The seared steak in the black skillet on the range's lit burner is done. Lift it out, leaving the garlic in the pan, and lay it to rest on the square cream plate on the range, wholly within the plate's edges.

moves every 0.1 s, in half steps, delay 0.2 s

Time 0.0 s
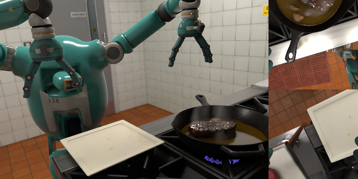C515 R438536406499600500598501521126t500425646i512574647m488574647e366492415 L550530452500600500402500480126t500575645i512426647m488426647e541480526

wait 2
L504502502500496500500
L510504502499492499500
L515506502497488500500
L518510503497484500500
L523514501497478500500e511520506
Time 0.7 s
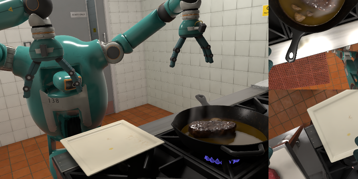C515 R438536406499600500598501521126t500425646i512574647m488574647e366492415 L552530452501600499403501476126t500575645i512426647m488426647e541480526

L525518502496474498500e514524504
L527522500496470498500e515528502
L526526496499468499500e517532498
L525530492499468499500e516536491
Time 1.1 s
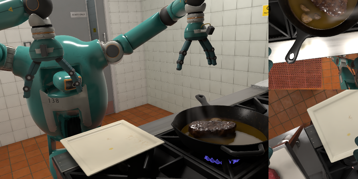C515 R438536406499600500598501521126t500425646i512574647m488574647e366492415 L556533453501600497407500462126t500575645i512426647m488426647e544484528

L522534486497466497500e518536490
L518536478496466498500e516536485
L516534473497466497500e517536477
L510532467499468496500e515534468
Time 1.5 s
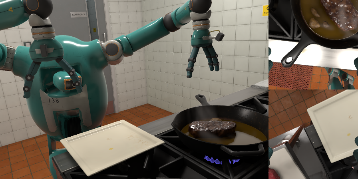C515 R438536406499600500598501521126t500425646i512574647m488574647e366492415 L561539451503600496419500441126t500575645i512426647m488426647e547492526

L504530459498468494500e511526464
L497530454496468493500e508522461
L494520451496470490500e505516458
L492516449496474490500e503514452
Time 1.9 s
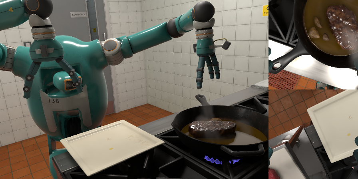C515 R438537406499600500598501521126t500425646i512574647m488574647e366492415 L564548442508600495439501421126t500575645i512426647m488426647e550499520

L490510447497476487500e500510452
L487508450495478486500e497504449
L486498451494480487500e494494457
L486490454492482485500e492490461
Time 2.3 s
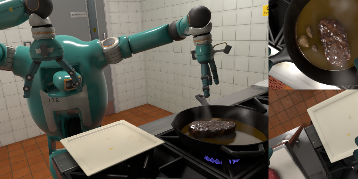C515 R438536406499600500598501521126t500425646i512574647m488574647e366492415 L562550431517598495456503410126t500575645i512426647m488426647e551502510

L487488458492484485500e492492464
L489490464494488487500e492492467
L492486467494490490500e492488475
L493488474494490490500e493490480
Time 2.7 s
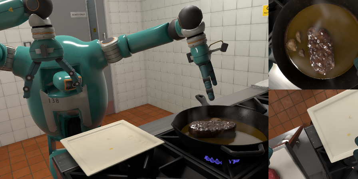C515 R438536406499600500598501521126t500425646i512574647m488574647e366492415 L559549421528596493468502405126t500575645i512426647m488426647e550501501

L494490481495492491500e494492484
L495494488498496494500
L498494494
hold
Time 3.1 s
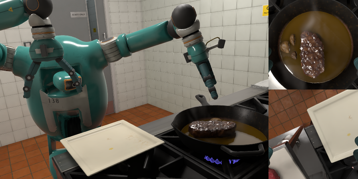C515 R438536406499600500598501521126t500425646i512574647m488574647e366492415 L558546416535593491474500403126t500575645i512426647m488426647e548499496

L500500500
hold
hold
R493500498 L501512499501498504500t500493500i500507500m500507500
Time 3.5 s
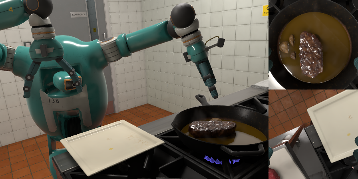C515 R438536406499600500598501521126t500425646i512574647m488574647e366492415 L558546416536593491474500403126t500575645i512426647m488426647e548499495

R487500498 L503524500501496510500t500488500i500512500m500512500
R478500496 L503538500502496517500t500489500i500511500m500511500
R469500493 L504550499504494523500t500491500i500511500m500511500
R462500491 L504560499505492527500t500493500i500510500m500510500
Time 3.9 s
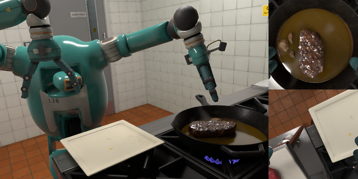C515 R436536406499600500598501521126t500425646i512574647m488574647e364492415 L558549416531595492476499403113t500566646i512435647m488435647e548499495

R462500491 L504564499505492527500t500494500i500504500m500504500
R464500492 L506560500504492526500t500494500i500504500m500504500
R466500492 L504552499504492523500t500502500i500503500m500503500
R475500496 L504538499503494519500t500491501i500512500m500512500
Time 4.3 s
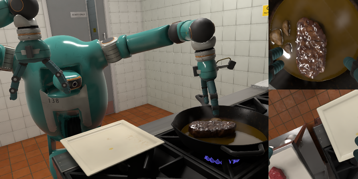C515 R429536404499600500598501521126t500425646i512574647m488574647e357493414 L558561416515599497481499402096t500558646i512445647m488445647e548504493

R483500496 L501526499502498511500t500498500i500501500m500501500
L501514501t500489500i500507500m500507500
R497500500 L500504500500500503500t500502499i500496500m500496500
hold
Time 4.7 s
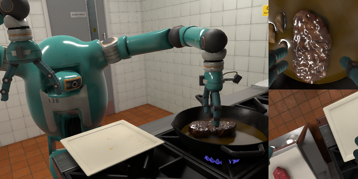C515 R423536403499600500598501521126t500425646i512574647m488574647e352493414 L559570416501600500485500401084t500552647i512451647m488451647e548508490

R500500500 L500500500
L500502500
L501516501
L501532501
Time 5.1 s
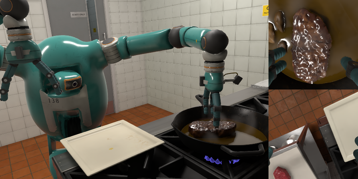C515 R423536403499600500598501521126t500425646i512574647m488574647e351493414 L559570416500600500485500401088t500554646i512448647m488448647e548509490

L501540501
L500536500
L499532501
L499528499t500493500i500503500m500503500
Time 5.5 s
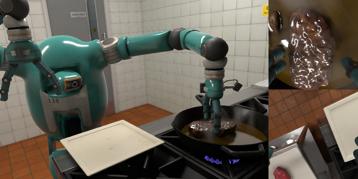C515 R423536403499600500598501521126t500425646i512574647m488574647e352493414 L559576416500600500485500401089t500554646i512448647m488448647e548511490

L500518500i500511500m500511500
L500508500
Li500504500m500504500
Li500503500m500504500
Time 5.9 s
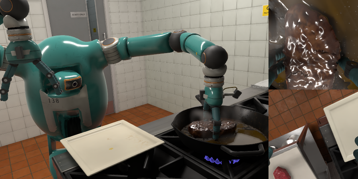C515 R423536403499600500598501521126t500425646i512574647m488574647e352493414 L559582416500600500485500401078t500548646i512453647m488453647e549513490

hold
Lt500497500
Lt500496500
Lt500495500
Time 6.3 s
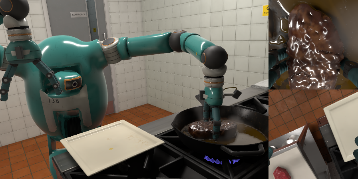C515 R423536403499600500598501521126t500425646i512574647m488574647e352493414 L559582416500600500485500401074t500548646i512456647m488456647e549513490

Lt500498500i500501500m500501500
Lt500494500i500505500m500505500
Lt500489499i500509499m500509499
L500492500t500488499i500510499m500510499
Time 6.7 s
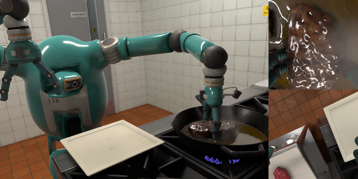C515 R423536403499600500598501521126t500425646i512574647m488574647e352493414 L559582416500600500485500401073t500546646i512456647m488456647e549513490

L500480500t500488499i500510499m500510499
L500462500t500488499i500510499m500510499
L500444500i500510499m500510499
L494428500t500488498i500510499m500510499e496468501
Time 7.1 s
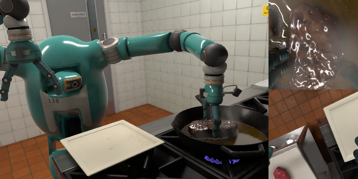C515 R423536403499600500598501521126t500425646i512574647m488574647e352493414 L559579416500600500485500401066t500543646i512460647m488459647e549512490

L487420501m500510499
L484430500t500488499i500510499
L484452500t500488499m500510499
L489472499
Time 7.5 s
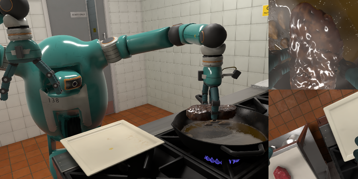C515 R423536403499600500598501521126t500425646i512574647m488574647e351493414 L557564416500600499485499401063t500541645i512461647m488461647e548506491

Li500510499m500510499
hold
Lm500510499
hold
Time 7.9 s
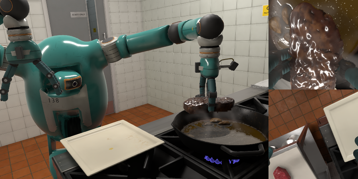C515 R423536403499600500598501521126t500425646i512574647m488574647e352493414 L555559416500600500485500401062t500541645i512462647m488461647e548504491

hold
hold
Lt500488499
Li500510499m500510499
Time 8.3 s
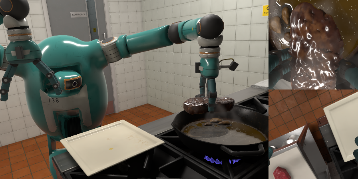C515 R423536403499600500598501521126t500425646i512574647m488574647e352493414 L555559416500600500485500401061t500541645i512462647m488462647e548504491

hold
L486498499t500488498
L466498498
L441496496
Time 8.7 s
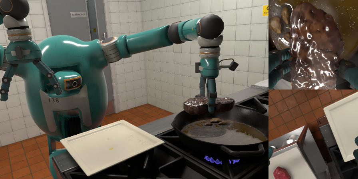C515 R423536403499600500598501521126t500425646i512574647m488574647e351493414 L555559416500600500485500401061t500541646i512463647m488462647e548504491

L415496495
L398498494t500488498
L391498495
L391496495
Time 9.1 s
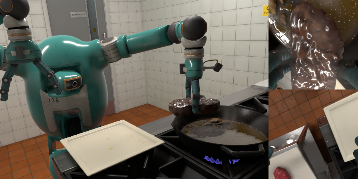C515 R423536403499600500598501521126t500425646i512574647m488574647e351493414 L540559415500600499485499401060t500540646i512463647m488462647e547504490

L391496495e485494465
L391496495503500500500e481494458
L390496493e477498453
L390500493e473500449
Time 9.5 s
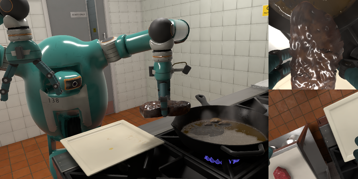C515 R423536403499600500598501521126t500425646i512574647m488574647e352493414 L520559414500600499485499401060t500540645i512463647m488462647e545503485

L391500495
L393514496
L396524494
L411548493
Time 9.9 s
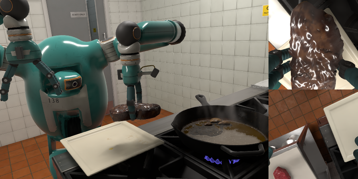C515 R423536403499600500598501521126t500425646i512574647m488574647e352493414 L493560413500600500485500401060t500540645i512463647m488462647e539503474

L432570496
L459574499
L483562499
L497544500
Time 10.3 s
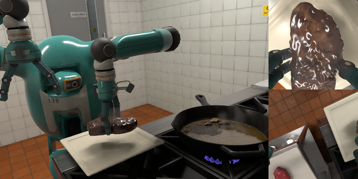C515 R423536403499600500598501521126t500425646i512574647m488574647e352493414 L476569412500600500485500401060t500540645i512463647m488462647e532509462

L501532501
L500520500t500492499i500506499m500506499
L500510500t500505501i500493501m500493501
L500504500t500519501i500480501m500480501
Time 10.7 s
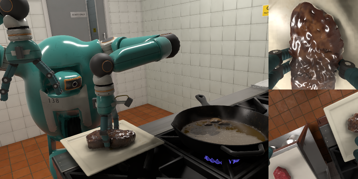C515 R423536403499600500598501521126t500425646i512574647m488574647e351493414 L474581412499600500485500401060t500540645i512463647m488462647e531514461

Lt500520500i500478500m500479500
Lt500518499i500483499m500483499
Lm500492498
Lt500503499i500497499
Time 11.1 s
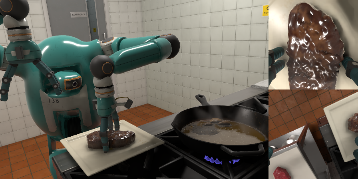C515 R423536403499600500598501521126t500425646i512574647m488574647e352493414 L474582412499600500485500401098t500558646i512443648m488443648e531515460

hold
Lt500499500
L500496500
L500484500
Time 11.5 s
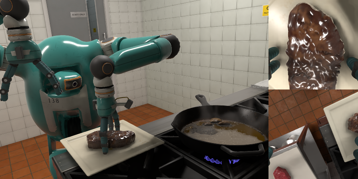C515 R423536403499600500598501521126t500425646i512574647m488574647e352493414 L474582412499600500485500401108t500563645i512438647m488438646e531515460

L500470500
L500452500
L500436500
L507420499e499454508
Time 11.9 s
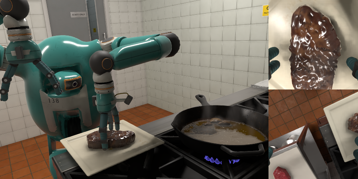C515 R423536403499600500598501521126t500425646i512574647m488574647e352493414 L474577412499600500485500401107t500563646i512438647m488438646e531514461

L514410498
L521410497
L527424497
L523442496
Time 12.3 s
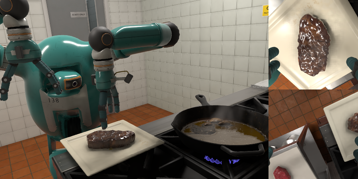C515 R423536403499600500598501521126t500425646i512574647m488574647e351493414 L476562411499600500485500401107t500563646i512438647m488438646e531505463

L516460497
L509480498
hold
L500500500
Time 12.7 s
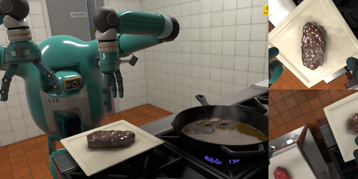C515 R423536403499600500598501521126t500425646i512574647m488574647e352493414 L481548411500600500485500401107t500563646i512438647m488438646e532499465

hold
hold
hold
hold
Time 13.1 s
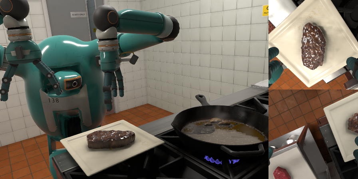C515 R423536403499600500598501521126t500425646i512574647m488574647e352493414 L481548410500600500485500401107t500563646i512438647m488438646e532499465

hold
hold
hold
hold
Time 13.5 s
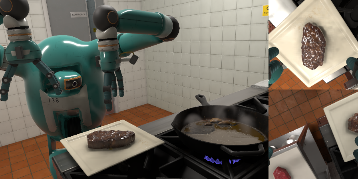C515 R423536403499600500598501521126t500425646i512574647m488574647e352493414 L481548411500600500485500401107t500563646i512438647m488438646e532499465

hold
hold
hold
hold
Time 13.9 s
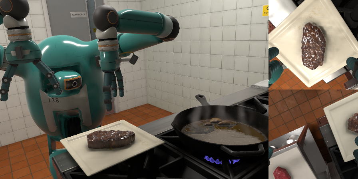C515 R423536403499600500598501521126t500425646i512574647m488574647e352493414 L481548411500600500485500401107t500563646i512438647m488438646e532499465

hold
hold
hold
hold
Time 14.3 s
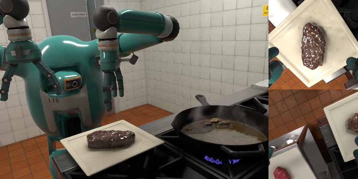C515 R423536403499600500598501521126t500425646i512574647m488574647e352493414 L481548411500600500485500401107t500563646i512438647m488438646e532499465

hold
hold
hold
hold
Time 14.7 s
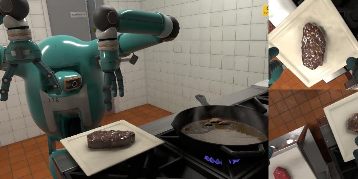C515 R423536403499600500598501521126t500425646i512574647m488574647e352493414 L481548411500600500485500401107t500563646i512438647m488438646e532499465

hold
hold
hold
hold
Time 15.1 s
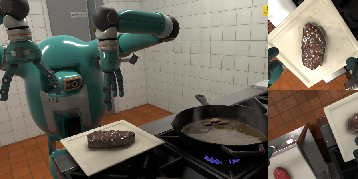C515 R423536403499600500598501521126t500425646i512574647m488574647e352493414 L481548411500600500485500401107t500563646i512438647m488438646e532499465

done
